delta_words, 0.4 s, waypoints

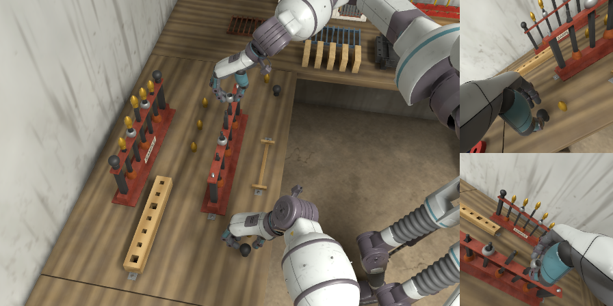R -3 928 992, 0 100 0, -98 0 19, 22, tips 22 37 153, 33 78 154, 8 80 154. L 44 1099 573, 0 100 0, 98 0 -20, 33, tips 21 -31 153, 34 -85 155, 9 -85 154. Camera 1172, 0 77 63, 100 0 0

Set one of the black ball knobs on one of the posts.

R down 13 close 15t502518495i498491497m500492497 L left 1 down 28 tipaway 0 open 1t500500500i500500500m500500500
